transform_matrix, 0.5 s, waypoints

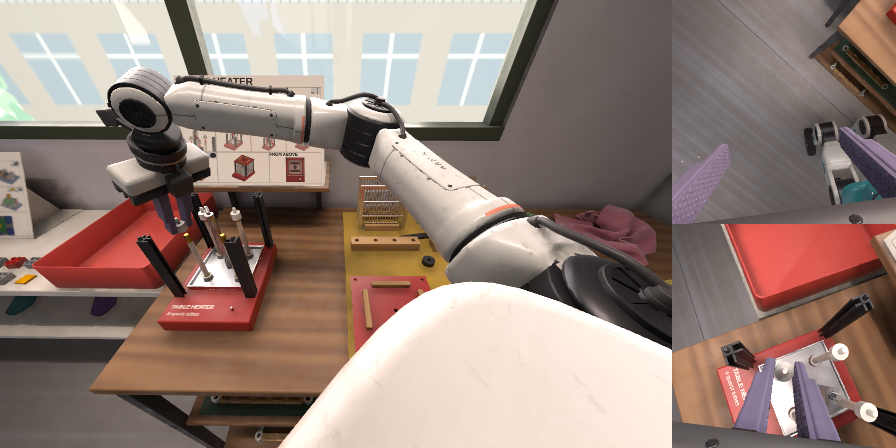R 626 -134 226, 40 7 -91, 18 -98 0, 21. L 379 330 394, 0 0 -100, 0 -100 0, 128. Base. Head -49 37. Camera 127 -66 509, 53 -60 -60, -75 -66 0
right matrix: 0.899 0.182 0.397 0.626 0.167 -0.983 0.072 -0.134 0.404 0.001 -0.915 0.226; gripper: 0.021
left matrix: 1.000 0.000 0.000 0.379 0.000 -1.000 0.000 0.330 0.000 0.000 -1.000 0.394; gripper: 0.128
base: 0.000 0.000 0.000
head: -0.854 0.644

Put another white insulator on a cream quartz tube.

right matrix: 0.900 0.181 0.397 0.623 0.166 -0.983 0.072 -0.135 0.403 0.002 -0.915 0.216; gripper: 0.000
head: -0.853 0.644
